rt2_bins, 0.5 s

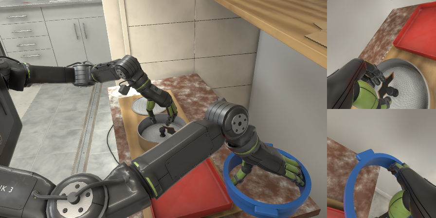R 696 -292 126, -5 1 -100, 98 -18 -5, 96, tips 11 -15 119, 21 130 107, 4 131 108, -12 131 104, -30 123 86. L 553 78 88, 1 1 -100, -89 45 0, 33, tips 15 -23 124, 21 -71 125, 4 -71 125, -12 -71 122, -27 -73 109. Base. Camera 395 -652 612, 19 82 -54, 97 -26 -5

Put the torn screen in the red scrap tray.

0 128 128 128 128 128 128 0 128 128 128 128 128 128 129 127 129 128 128 128 128 127 128 128 126 105 128 128 128 167 128 128 128 128 128 128 128 128 128 128 128 128 128 128 128 128 128 128
